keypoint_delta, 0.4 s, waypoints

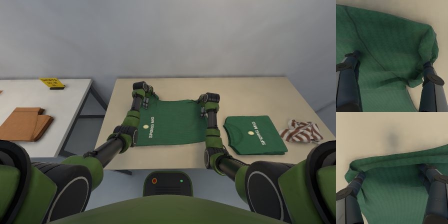R 260 788 526, 0 100 1, 10 1 -99, 117, tips 0 -69 145, 12 65 147, -12 66 146. L -150 789 614, 0 100 0, 46 0 89, 126, tips 0 80 144, 12 -75 146, -12 -79 146. Base. Head 0 57. Camera 1606, 0 84 54, 100 0 0

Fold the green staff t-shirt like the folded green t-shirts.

R500502502504500461497499535t500521503i500483502m500484503 L500502501500500499500499499t500495502i500501500m500504501 E499500
